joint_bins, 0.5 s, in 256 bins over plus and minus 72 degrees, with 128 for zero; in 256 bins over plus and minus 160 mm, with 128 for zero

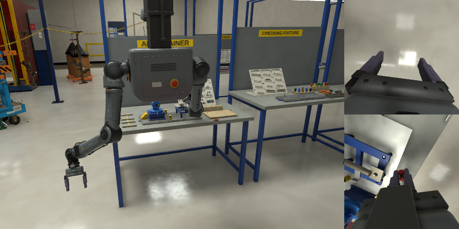R joints 19 4 21 89 -26 -95 62, 552 -392 856, 21 -7 -98, -83 -54 -14, 16. L joints -17 4 43 74 4 -84 -54, 72 530 596, -42 -4 -91, 9 99 -8, 94. Torso joints 449. Base. Camera -1269 287 1456, 92 -25 -31, -27 -96 -2

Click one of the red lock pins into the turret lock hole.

112 152 85 155 124 162 146 1 128 128 128 128 128 128 128 255 128 128 128 128
